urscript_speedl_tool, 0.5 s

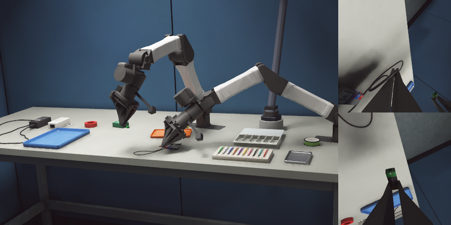R -195 410 1671, -55 84 4, -44 -24 -86, 11. L -44 493 1636, -79 58 -20, -50 -80 -33, 3. Camera 527, -1 22 98, 100 5 0

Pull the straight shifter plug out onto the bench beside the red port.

speedl(in_tool([0.000, 0.000, 0.000, 0.00, 0.00, 0.00]), a=5) # right
rq_move(234) # right
speedl(in_tool([-0.032, -0.032, 0.024, 0.32, -0.36, -0.02]), a=5) # left
rq_move(255) # left
